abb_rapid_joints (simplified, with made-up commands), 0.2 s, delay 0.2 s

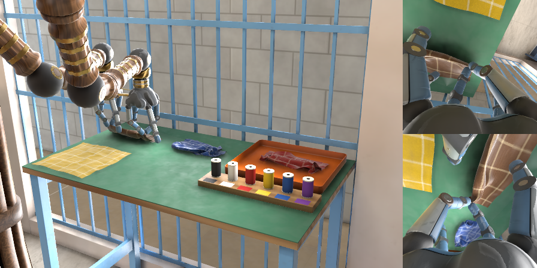R joints -39 30 25 70 -13 -97 45, 694 23 34, 0 0 -100, 87 -50 0, 0, tips 0 -10 175, 116 0 177, -1 9 174, -126 0 173. L joints -42 34 62 81 -29 -97 -50, 704 211 42, 0 -1 -100, -86 50 0, 0, tips 0 9 182, 115 0 177, 0 -9 182, -116 0 177. Torso joints 515. Base. Camera -658 -1056 618, 81 49 -33, 51 -86 -2
T_ROB_R: MoveAbsJ [-39.0,30.1,25.4,70.3,-12.6,-97.3,44.8], v10, fine, tool0;
T_ROB_R: g_MoveTo 0.0;
T_ROB_R: Set_thumb [0.0,-10.2,174.7];
T_ROB_R: Set_index [115.7,0.0,177.1];
T_ROB_R: Set_middle [-1.0,8.6,173.7];
T_ROB_R: Set_ring [-126.1,0.0,172.9];
T_ROB_L: MoveAbsJ [-41.8,33.9,62.2,80.8,-29.4,-97.0,-49.9], v10, fine, tool0;
T_ROB_L: g_MoveTo 0.0;
T_ROB_L: Set_thumb [0.0,9.2,182.1];
T_ROB_L: Set_index [115.2,0.0,177.2];
T_ROB_L: Set_middle [-0.1,-9.1,182.3];
T_ROB_L: Set_ring [-115.6,0.1,177.0];
Set_torso [515.2];
Set_base [0.0,0.0,0.0];

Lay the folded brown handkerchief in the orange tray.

T_ROB_R: MoveAbsJ [-38.9,30.1,25.3,70.9,-12.6,-97.5,44.7], v30, fine, tool0;
T_ROB_R: Set_thumb [0.0,6.5,163.3];
T_ROB_R: Set_index [116.1,0.0,176.4];
T_ROB_R: Set_middle [-0.1,-15.8,155.1];
T_ROB_R: Set_ring [-129.2,0.0,170.8];
T_ROB_L: MoveAbsJ [-42.0,33.9,62.1,81.4,-29.4,-97.1,-50.0], v20, fine, tool0;
T_ROB_L: Set_thumb [0.0,-23.4,160.0];
T_ROB_L: Set_index [115.0,0.0,177.2];
T_ROB_L: Set_middle [-0.1,33.7,150.2];
T_ROB_L: Set_ring [-116.0,0.1,176.9];
Set_base [0.0,-0.1,0.0];
